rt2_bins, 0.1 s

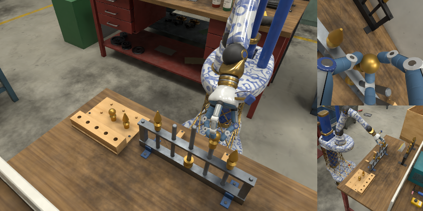R 634 136 250, 75 16 -64, 38 -90 22, 27, tips 0 -22 147, 19 11 146, -18 10 146. Base. Camera 1081 214 777, -61 -38 -69, -53 85 0

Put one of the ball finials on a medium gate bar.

0 128 128 126 128 128 128 233 128 128 128 128 128 128 128 128 128 128 128 128
